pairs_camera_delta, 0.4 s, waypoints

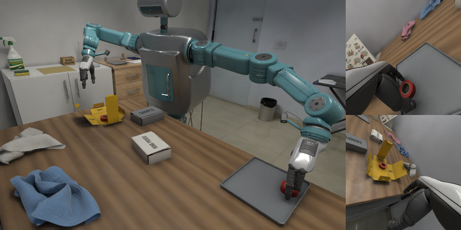R -432 -162 1064, -3 91 40, -13 40 -91, 56, tips 15 -2 124, 15 95 126, 7 44 74. L 314 191 551, -3 91 41, 59 -31 75, 38, tips 14 -10 124, 15 -84 126, 6 -43 74. Base. Camera 408, 3 -91 -40

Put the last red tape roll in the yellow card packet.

R: position x=+0 y=+0 z=+0 grip=+1 thumb thumb_x=+0 thumb_y=+1 thumb_z=+0 index index_x=+0 index_y=+0 index_z=+0 middle middle_x=+0 middle_y=+0 middle_z=+0 | L: position x=+0 y=+1 z=+0 rotation rx=-0.1 ry=+0.0 rz=+0.0 grip=-12 thumb thumb_x=+0 thumb_y=-8 thumb_z=+0 index index_x=+0 index_y=+8 index_z=+0 middle middle_x=+0 middle_y=+0 middle_z=+0 | base forward=+0 left=+0 turn_left=+0.0
